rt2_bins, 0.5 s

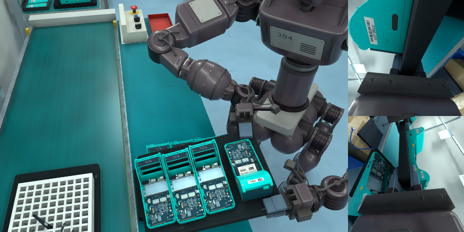R 676 24 147, 86 50 -13, 19 -7 98, 20. L 853 177 125, 68 -72 -18, -19 7 -98, 20. Camera 1357 229 859, -60 -42 -68, -57 82 0

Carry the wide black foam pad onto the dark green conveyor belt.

0 118 75 159 129 110 129 255 117 76 172 128 109 128 255
